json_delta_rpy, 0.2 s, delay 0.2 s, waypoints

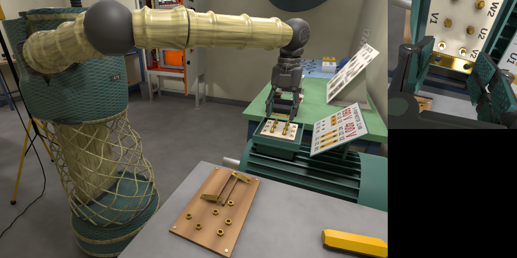R 922 -10 141, 0 0 -100, 100 -2 0, 57. Base. Camera 978 -737 420, -41 79 -44, 89 45 -3

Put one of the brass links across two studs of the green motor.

{"arm": {"position": {"x": 0.1, "y": -1.2, "z": -30.3}, "rotation": {"roll": -0.2, "pitch": 0.1, "yaw": 0.1}, "grip": 0.44}}
